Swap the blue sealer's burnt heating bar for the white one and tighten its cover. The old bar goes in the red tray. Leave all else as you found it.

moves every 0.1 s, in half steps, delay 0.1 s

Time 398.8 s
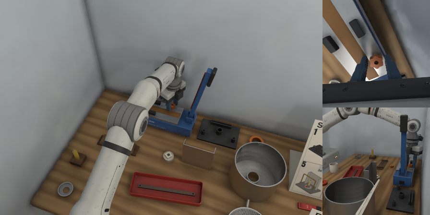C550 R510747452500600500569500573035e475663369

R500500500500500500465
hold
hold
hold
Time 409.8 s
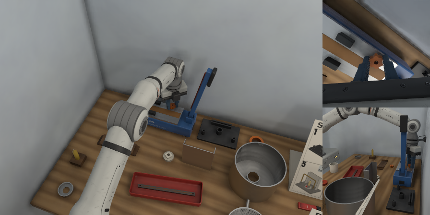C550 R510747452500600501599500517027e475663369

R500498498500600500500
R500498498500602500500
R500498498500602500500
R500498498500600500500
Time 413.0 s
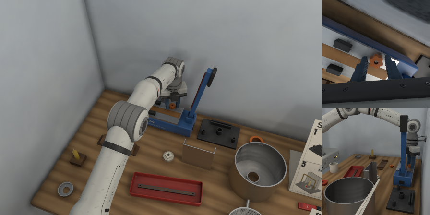C550 R510747452500600501598500518035e475663369

hold
R500500500
hold
hold
hold
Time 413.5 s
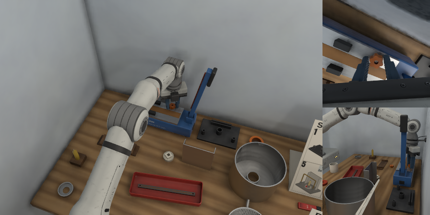C550 R510747452500600501598500518028e475663369

hold
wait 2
R500498500500540500500
R500498500500580500500
R500500500500600500500
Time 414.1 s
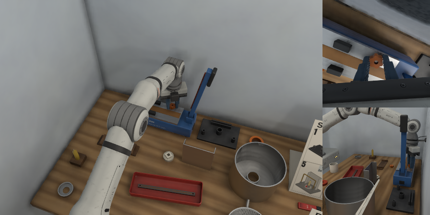C550 R510747452500600501600500499027e475663369

R500500500500600500500
R500498500500600500500
R500498500500600500500
R500498500500600500500
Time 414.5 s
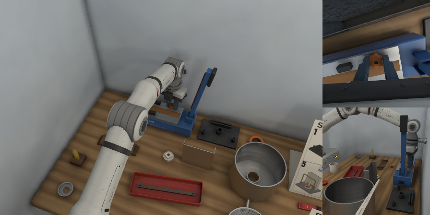C550 R510747452500600501575500434027e475662369

R500498500500602500500
R500498500500602500500
R500500498500600500500
R500500498500586500500
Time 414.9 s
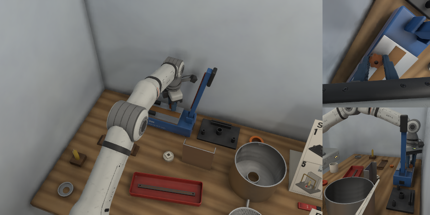C550 R510747452500600501513500401027e475663369

R500500498500568500500
R502500498500542500500
hold
hold
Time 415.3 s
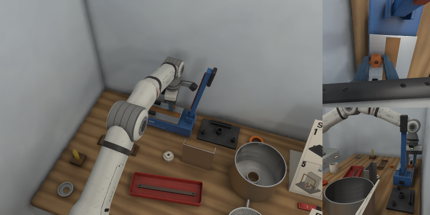C550 R510747452501600501474501403027e475663369

hold
R502500498500502500515
hold
hold
hold
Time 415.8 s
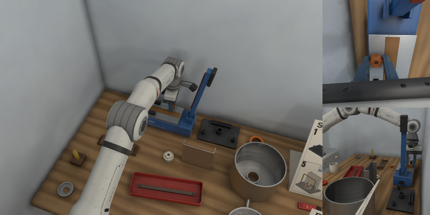C550 R510747452501600501473501404035e475663369

hold
hold
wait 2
R498482500
R498466498500496500500
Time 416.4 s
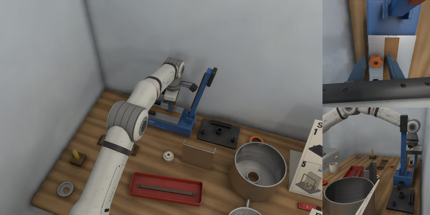C550 R510747452500600501473501404042e475662369

R489448492500478500500
R476442485500458500500
R454446476500442500500
R439460468500434500500
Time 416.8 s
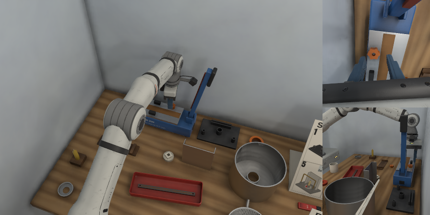C550 R507737450501600501493501400042e471653365

R428478464498430500500
R424494462498430500500
R424510464498430500500
R426520464500430500500
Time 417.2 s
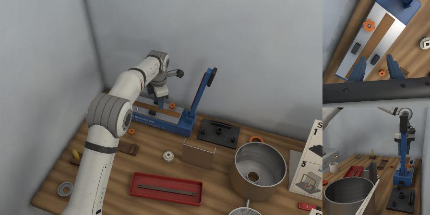C550 R492733443501600501542500409042e463642359

R429530468500432500500
R431536469500432500500
R433544471498430500500
R439550472498430500500
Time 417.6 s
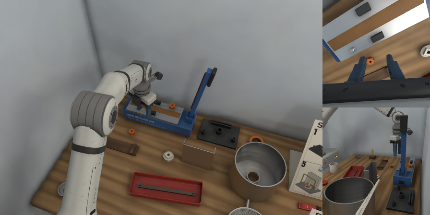C550 R477740436501600501580500441042e456637356

R448556477500434502500
R457556482500440502500
R472548488500454500500
R485534494500468500500
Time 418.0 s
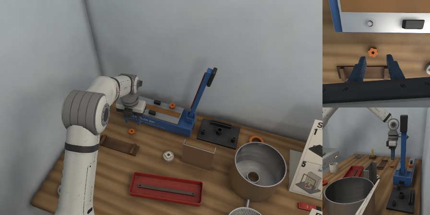C550 R467751432500600501598500483042e453638358

R496516499500484500500
hold
R500500500
hold
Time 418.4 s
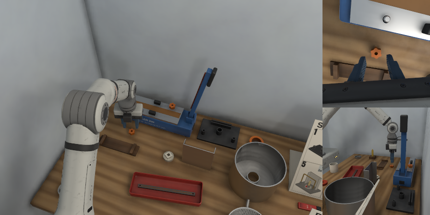C550 R466755431500600501600500493042e453639359

R500502500
R500512498
R500526498
R500540498
R500544500
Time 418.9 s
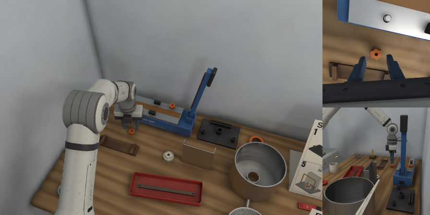C550 R465758431500600501600500493042e453641361

R500538500
R500528500
R500514500
hold
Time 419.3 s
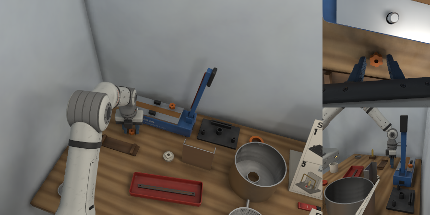C550 R465766431500600500600500493042e453644363

hold
R500500498500500500460
R500500498500500500460
R500498500500500500460
R500498500500500500464
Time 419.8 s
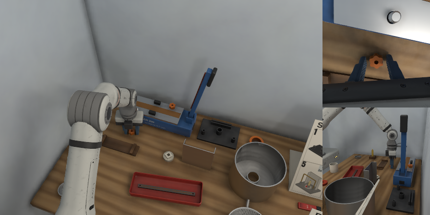C550 R465766431500600501600500493031e453644363

hold
hold
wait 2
R500484500
R500466500500494500500
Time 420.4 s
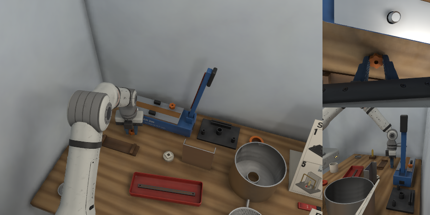C550 R465766431500600500600500493027e453644363

R500450502500472500500
R501440506500446500500
R504436512500434500500
R506436515500432500500
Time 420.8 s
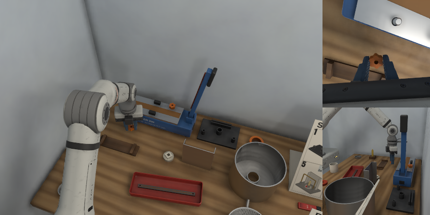C550 R466755432500600501598500518027e453639359

R507438521498430500500
R508442527498430500500
R511448535500430500500
R514454542500430500500
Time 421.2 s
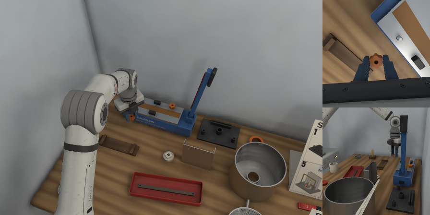C550 R467742437500600500577500563027e453638358

R517466550500432500500
R520478552500436500500
R516492544502448500500
R511498533502462500500
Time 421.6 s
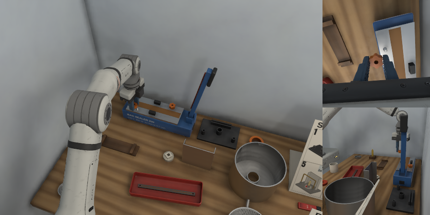C550 R471736447500600500540500592027e455644363

R507500517500480500500
R503500506
hold
hold
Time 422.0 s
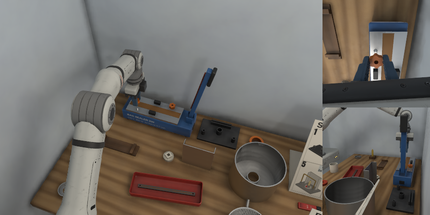C550 R472736450500600500528500596027e455646364

hold
R500516498
R500530498
R500538498
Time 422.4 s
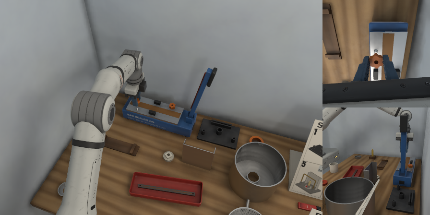C550 R472738450500600500528500596027e455647365

R500536498
R500532498
R500526500
hold
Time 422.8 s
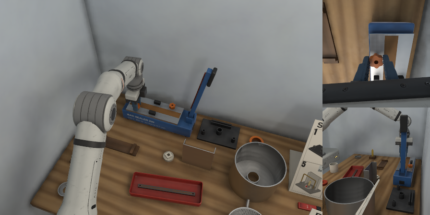C550 R472745450500600500528500596027e456649367

hold
hold
R498502498500544500500
R498502498500590500500
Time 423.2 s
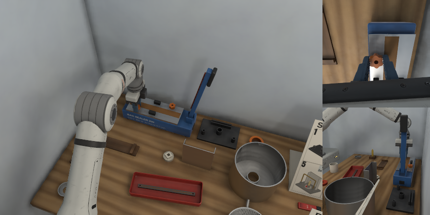C550 R472746450500600500530500595027e456649367

R500502498500612500500
R500502500500616500500
R500502500500616500500
R500502500500616500500
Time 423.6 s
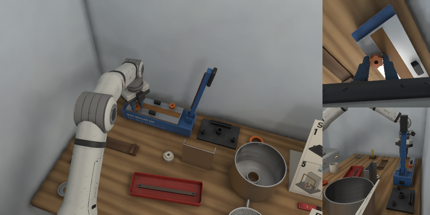C550 R472746450500600500589500545027e456649367

R500502500500614500500
R500502500500614500500
R500502500500616500500
R500502500500616500500
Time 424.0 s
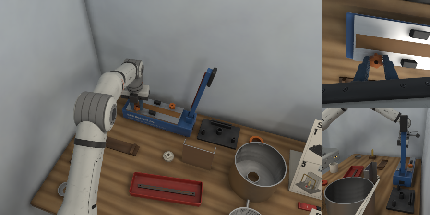C550 R472746450500600500594500466027e456649367

R502502500500616500500
R502502500500616500500
R502502500500616500500
R502502500500614500500
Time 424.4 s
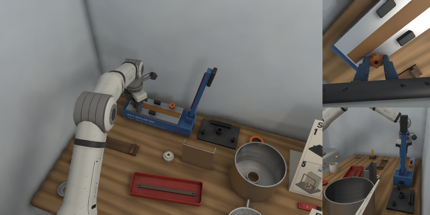C550 R472746450500600501539501408027e456649367

R502502500500614500500
R502502498500616500500
R502502498500616500500
R502502498500614500500
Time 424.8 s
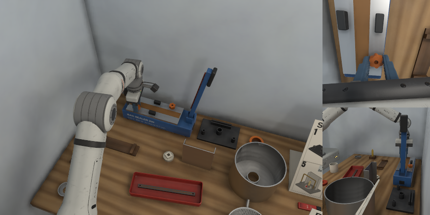C550 R472746450500600501459501409027e456649367

R502502498500614500500
R502502498500612500500
R502502498500598500500
R502502498500576500510
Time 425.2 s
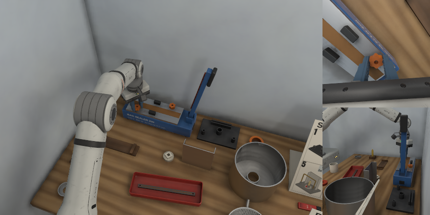C550 R472746450500600501406501465027e456649367

R502502498500542500508
R501502496500516500500
hold
R500498500500494500500
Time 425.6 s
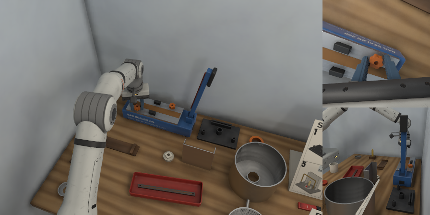C550 R472747450500600501400500491035e456649367

R500498500500456500500
R500498500500418500500
R500498500500396500500
R500498500500392500500
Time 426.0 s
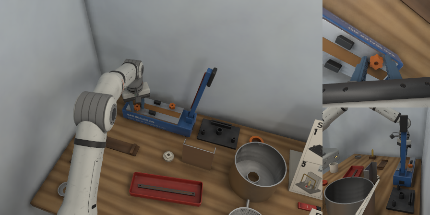C550 R472747450500600501411501454035e456649367

R500500500500392500500
R500500500500394500500
R500500500500394500500
R500500500500392500500
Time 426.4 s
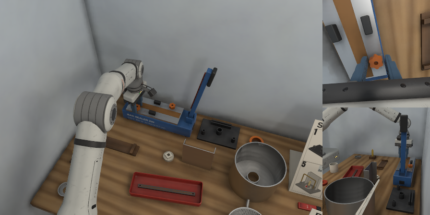C550 R472747450500600501469501405035e456649367

R500500500500392500500
R500498498500392500500
R500498500500392500500
R500498500500392500500
